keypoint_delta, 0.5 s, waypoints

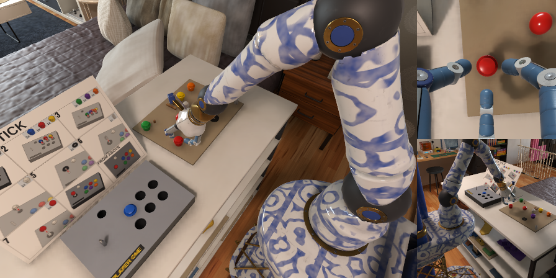R -75 607 496, -39 87 29, 87 24 43, 42, tips 0 -29 147, 25 15 147, -25 15 147. Base. Camera 1505, 2 79 62, 100 -3 0

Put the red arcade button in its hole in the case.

R492542508508501503493497496t500503499i497498499m504497499 B500500500
